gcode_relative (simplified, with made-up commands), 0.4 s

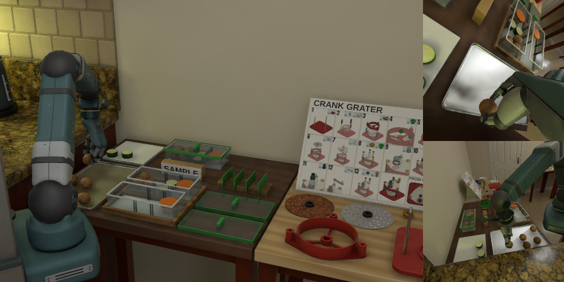R 270 454 66, -31 37 -88, 22 -87 -44, 19, tips 15 22 125, 15 68 125, 6 44 65. Base. Camera -136 -1217 797, 43 82 -38, 89 -46 -1

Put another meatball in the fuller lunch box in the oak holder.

G91 G1 X42.9 Y-58.3 Z36.7 A1.4 B0.4 C-5.2 S3.9
